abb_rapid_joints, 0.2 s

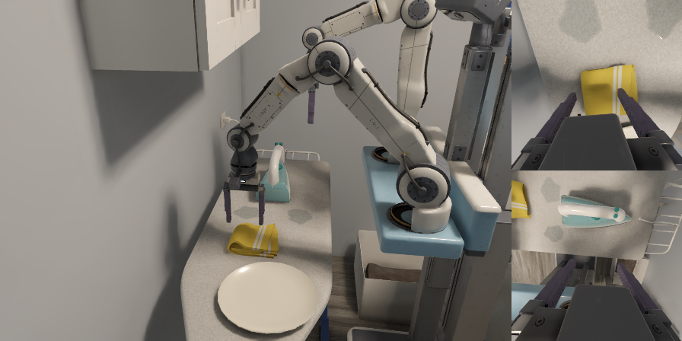R joints 13 -9 122 0 66 -13, 540 -246 1143, 0 0 -100, 0 -100 0, 80. L joints -13 36 105 0 40 -77, 703 91 942, 0 0 -100, -100 0 0, 80. Torso joints 740. Camera 517 1032 1540, 15 -89 -42, -99 -16 -1
T_ROB_R: MoveAbsJ [13.3,-8.6,122.2,0.0,66.4,-13.3], vmax, fine, tool0;
T_ROB_R: g_MoveTo 80.0;
T_ROB_L: MoveAbsJ [-12.6,35.6,104.7,-0.2,39.8,-77.3], vmax, fine, tool0;
T_ROB_L: g_MoveTo 80.0;
Set_torso [740.1];

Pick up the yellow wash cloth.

T_ROB_L: MoveAbsJ [-12.5,35.6,104.8,-0.1,39.5,-77.4], vmax, fine, tool0;
